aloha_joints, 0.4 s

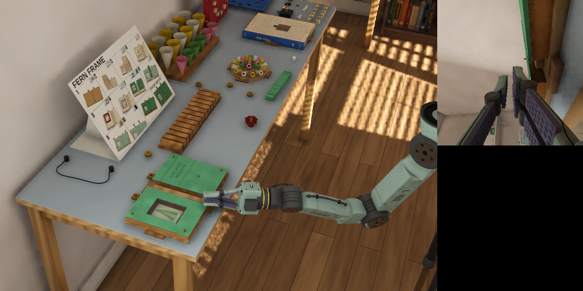R joints 25 17 -62 116 -19 -32 -49, 793 315 56, 88 46 10, 0 22 -98, 7. Torso joints 604. Base. Camera 330 1406 1220, 29 -72 -63, -92 -38 1
[0.432, 0.294, -1.085, 2.030, -0.331, -0.563, -0.848, 0.06, 0.604, 0.000, 0.000, 0.000]

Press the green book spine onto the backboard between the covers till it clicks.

[0.610, 0.191, -1.195, 2.246, -0.183, -0.668, -1.066, 0.10, 0.604, 0.000, 0.000, 0.000]
